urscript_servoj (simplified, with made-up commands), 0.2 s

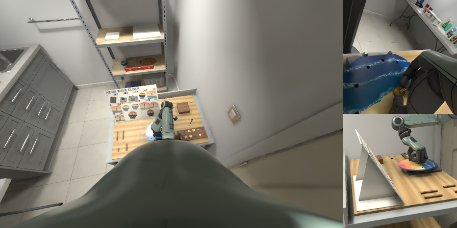R joints -1 20 66 28 -111 -130, 492 81 57, 0 0 -100, -71 71 0, 12, tips 23 34 129, 24 77 131, 8 52 89, -13 49 80. Torso joints 822. Base. Camera 100 -2 968, 53 -2 -85, -4 -100 0
servoj([-0.0165, 0.3505, 1.1508, 0.4809, -1.9416, -2.2675])
rq_move(229)
set_thumb([0.023, 0.034, 0.129])
set_index([0.024, 0.077, 0.131])
set_middle([0.008, 0.052, 0.089])
set_ring([-0.013, 0.049, 0.080])
set_torso([0.822])
set_base([0.000, 0.000, 0.0000])

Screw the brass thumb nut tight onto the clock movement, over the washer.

servoj([-0.0175, 0.3512, 1.1484, 0.4807, -1.9398, -2.2666])
rq_move(239)
set_thumb([0.023, 0.037, 0.128])
set_index([0.024, 0.073, 0.131])
set_middle([0.008, 0.053, 0.089])
set_base([0.000, 0.000, 0.0002])
